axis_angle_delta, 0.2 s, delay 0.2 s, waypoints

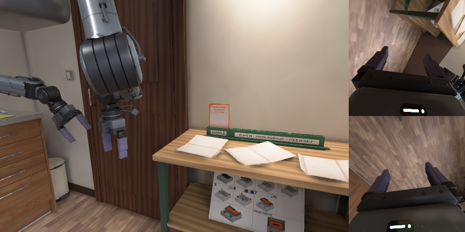R 164 -163 902, 0 0 -100, -30 -95 0, 94. L 215 80 929, 16 -55 -82, 22 -79 58, 94. Base. Camera -342 -653 1164, 88 43 -21, 43 -90 -3

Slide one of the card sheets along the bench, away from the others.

right position: 0.1 -0.1 0.0; rotation: 0.03 -0.09 1.00 0.8
left position: 0.0 -0.1 0.0; rotation: 0.32 0.06 -0.94 0.5
base: 2.1 -2.7 0.7
